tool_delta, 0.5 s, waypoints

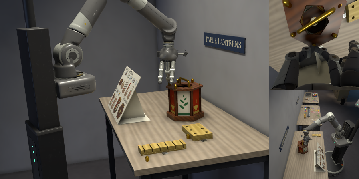R 168 390 1867, -3 100 1, -24 0 -97, 0, tips 0 -10 175, 30 115 165, 0 8 178, -30 116 164. Base. Camera 614, -1 23 97, 100 6 0

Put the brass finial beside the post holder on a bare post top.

R500500493500500500500t500506498i500498501m500488495r500503497 B500500500
